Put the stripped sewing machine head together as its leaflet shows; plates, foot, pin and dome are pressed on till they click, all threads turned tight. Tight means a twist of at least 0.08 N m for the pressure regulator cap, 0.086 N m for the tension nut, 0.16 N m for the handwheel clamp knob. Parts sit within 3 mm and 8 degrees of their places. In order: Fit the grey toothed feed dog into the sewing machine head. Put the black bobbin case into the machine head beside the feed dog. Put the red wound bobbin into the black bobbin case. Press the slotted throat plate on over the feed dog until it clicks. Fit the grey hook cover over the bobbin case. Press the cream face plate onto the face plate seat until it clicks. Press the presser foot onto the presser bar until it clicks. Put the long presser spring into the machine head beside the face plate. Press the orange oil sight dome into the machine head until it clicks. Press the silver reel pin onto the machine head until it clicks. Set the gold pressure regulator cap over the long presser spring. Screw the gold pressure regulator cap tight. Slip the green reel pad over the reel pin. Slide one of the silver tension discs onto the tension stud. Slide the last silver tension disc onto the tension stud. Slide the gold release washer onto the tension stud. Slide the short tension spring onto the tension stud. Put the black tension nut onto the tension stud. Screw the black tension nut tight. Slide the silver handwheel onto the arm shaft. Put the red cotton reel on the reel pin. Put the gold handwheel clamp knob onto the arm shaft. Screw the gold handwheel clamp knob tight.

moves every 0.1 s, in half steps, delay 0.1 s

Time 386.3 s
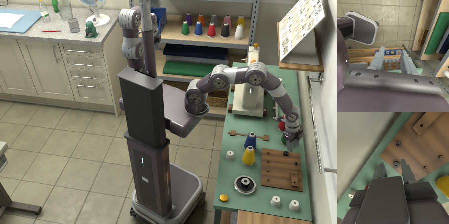C543 R649841532519598490426508433044e593736553 L470780688504599513537487592044e446692622

R520530453486488501500
R512518471490492499500
R509510484
R505504494497498500500
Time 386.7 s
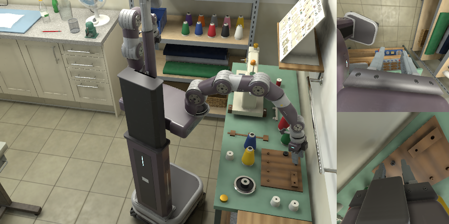C543 R652847523518597484432501427044e595742551 L470780688504599513537487592044e446692622

R504500498
hold
R500498503500500497500
hold
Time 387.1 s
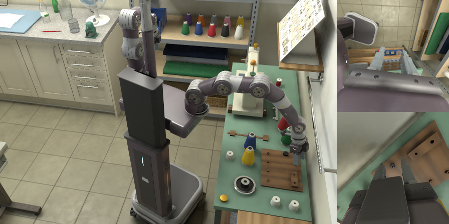C543 R653848522518597483432500426044e595744550 L470780688504599513537487592044e446692622

hold
hold
hold
R497498503
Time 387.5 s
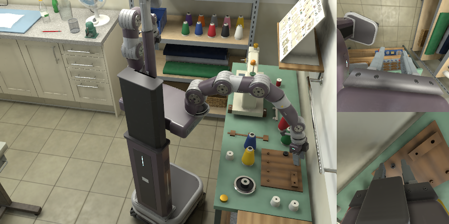C543 R653848522519597483432500426044e595744550 L470780688504599513537487592044e446692622

hold
hold
hold
hold
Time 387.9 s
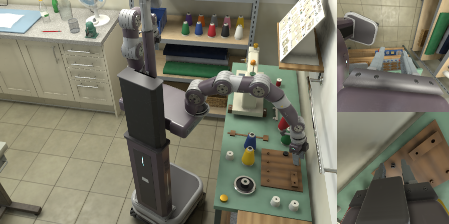C543 R653848522519597483432500426044e595744551 L470780688504599513537487592044e446692622

hold
hold
hold
hold
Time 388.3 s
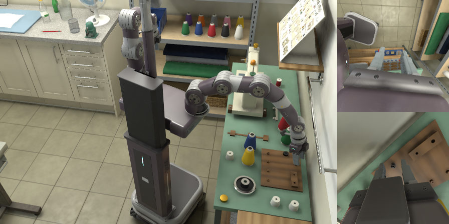C543 R653848522519597483432500426044e595744551 L470780688504599513537487592044e446692622

hold
hold
hold
hold
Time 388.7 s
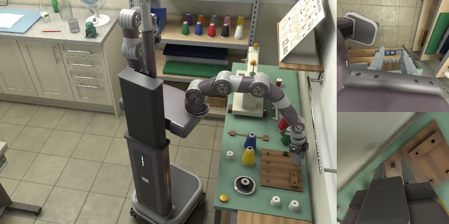C543 R653848522519597483432500426044e595744550 L470780688504599513537487592044e446692622

hold
hold
hold
hold
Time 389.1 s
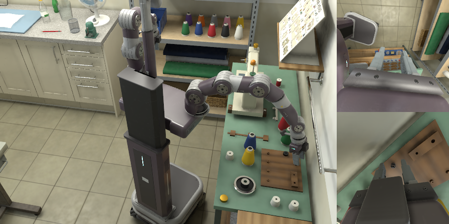C543 R653848522519597483432500426044e595744551 L470780688504599513537487592044e446692622

hold
hold
hold
hold
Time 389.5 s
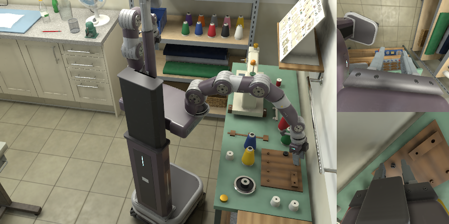C543 R653848522519597483432500426044e595744551 L470780688504599513537487592044e446692622

hold
hold
hold
R499508504500500500488
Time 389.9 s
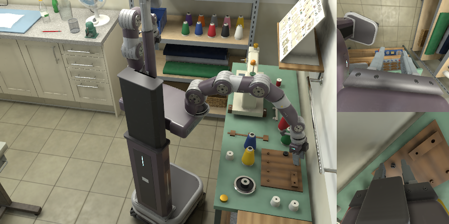C543 R653848522519597483432500426044e595744551 L470780688504599513537487592044e446692622

R500518506499500501486
R500524503
R499524501
R499520501
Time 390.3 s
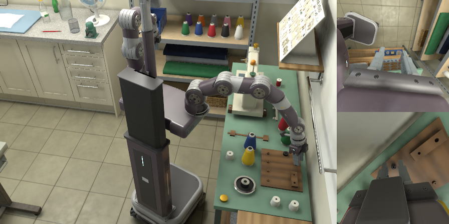C543 R654852523518597482432499426030e597748551 L470780688504599513537487592044e446692622

R499512501
R497504500
R497500500
hold
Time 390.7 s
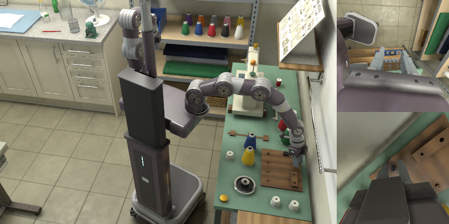C543 R654855523518597482432499426030e597749551 L470780688504599513537487592044e446692622

hold
hold
hold
hold
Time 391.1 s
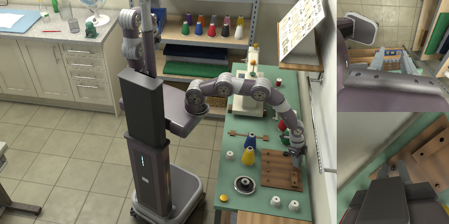C543 R654855523519597482432499426030e597749551 L470780688504599513537487592044e446692622

hold
hold
R499498501500500500470
hold
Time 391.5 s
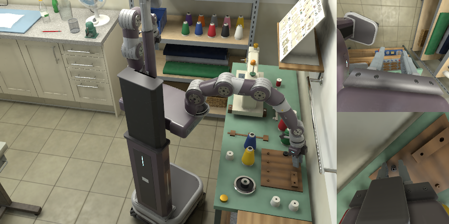C543 R653855523518597482432499426030e597749551 L470780688504599513537487592044e446692622

hold
hold
R499496499
R499488499
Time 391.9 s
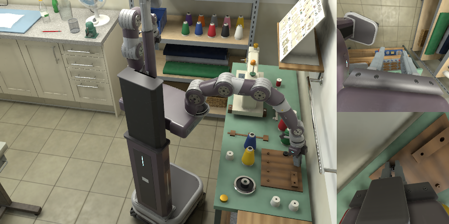C543 R654855523518597482432499426014e597749551 L470780688504599513537487592044e446692622

R499480501
R499476501
R499474501
R497480500
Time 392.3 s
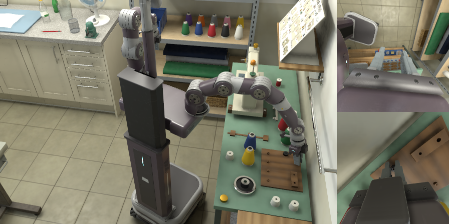C543 R654851523519597482432499426014e596747551 L470780688504599513537487592044e446692622

R497486500
hold
R499496501
hold
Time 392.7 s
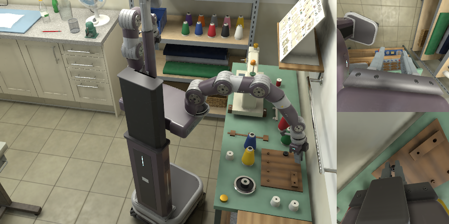C543 R653849523518597482432499426014e596745551 L470780688504599513537487592044e446692622

hold
hold
hold
hold
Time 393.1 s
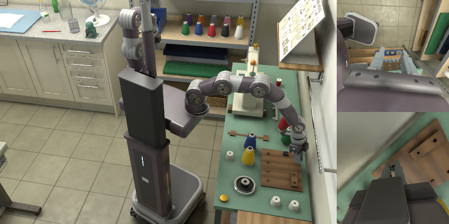C543 R654849523518597482432499426014e596745551 L470780688504599513537487592044e446692622

R498490509501496499500
R494478522504494496500
R490460542508490494500
R485444559511484494500
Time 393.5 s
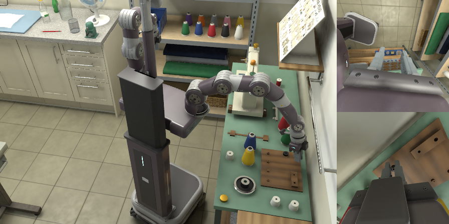C543 R653847525520597484434501425014e595742552 L470780688504599513537487592044e446692622

R482432572511480491500
R481430579512478489500
R481430582509478490500
R481428585508480488500
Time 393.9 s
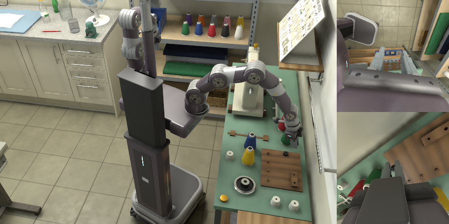C543 R649832542530595495447512416014e585724559 L470780688504599513537487592044e446692622

R478430585506482487500
R478432585505482486500
R477432586503482484500
R477436586502482483500
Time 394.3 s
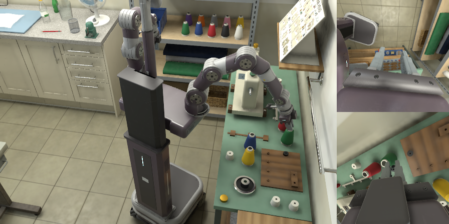C543 R645817560540592502460520410014e574712568 L470780688504599513537487592044e446692622

R478436588499484480500
R480438589497486479500
R479438591496486478500
R479440591494484476500
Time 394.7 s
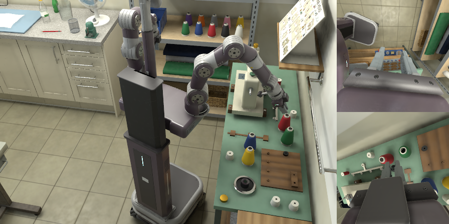C543 R641805576551586505472523407014e563706575 L470780688504599513537487592044e446692622

R480440589494486473500
R481438590494486471500
R484436590492484469500
R487438590491484468500
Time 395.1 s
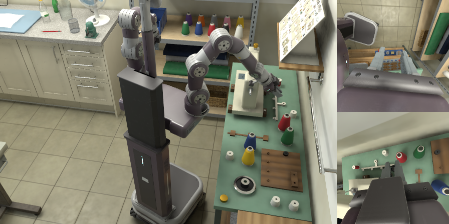C543 R637793595567574507486521403014e551700581 L469780688504599513537487592044e446692622

R488438589490486469500
R488438589490486469500
R485442589487488470500
R481446590484490470500
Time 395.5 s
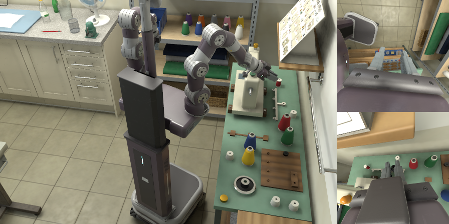C543 R635780614581558509501514401014e544697586 L469780688504599513537487592044e446692622

R477458589480492471500
R476468591477492472500
R471480590476494473500
R466490587476496476500
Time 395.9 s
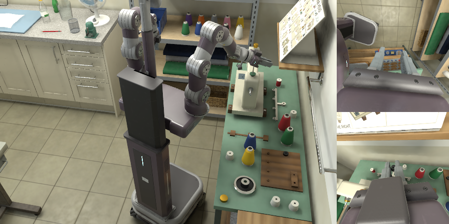C543 R629770636592538506509496400014e544699598 L469780688504599513537487592044e446692622

R461500586473498476500
R460508582473500476500
R457516579475500477500
R454524579472500478500
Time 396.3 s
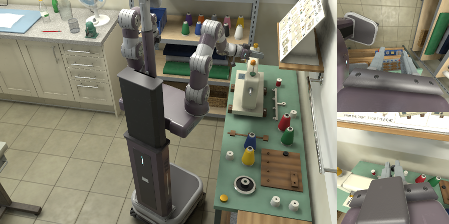C543 R622770652597524501507477403014e544704611 L469780688504599513537487592044e446692622

R452532575472500478500
R451538574472500478500
R448544571473500479500
R447550568473502479500
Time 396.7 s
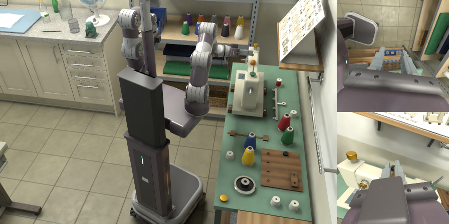C543 R612776669600508497501456410014e541718630 L469780688504599513537487592044e446692622

R449554564472502480500
R447558563472500480500
R452556557475500483500
R460550548479500484500
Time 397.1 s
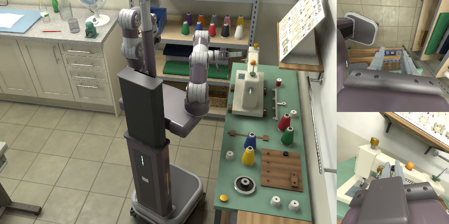C543 R598790686599490495489436423014e534744649 L469781688504599513537487592044e446692622

R469538534484500488500
R480526522488498492500
R488516513494498495500
R495508506497500497500
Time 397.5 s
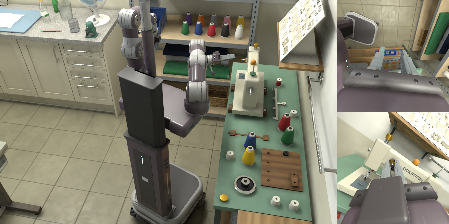C543 R592798693598482496484430431014e531755652 L469780688504599513537487592044e446692622

R499504501499500499500
hold
hold
hold
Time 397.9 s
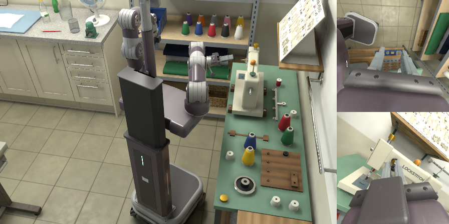C543 R591799694598480496483429432014e531757653 L469780688504599513537487592044e446692622

hold
hold
hold
R501498496
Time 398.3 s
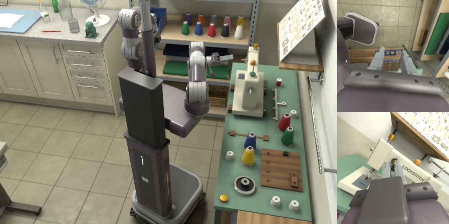C543 R592799694598480496483429432014e531757653 L469780688504599513537487592044e446692622

R502498494
hold
hold
hold
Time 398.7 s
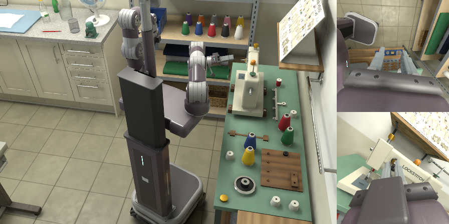C543 R592799694598480496483429432014e531757653 L469780688504599513537487592044e446692622

hold
hold
hold
hold
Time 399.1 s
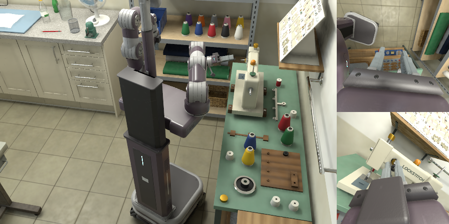C543 R592799694598480496483429432014e531757653 L469780688504599513537487592044e446692622

R500498497
hold
hold
R510498495
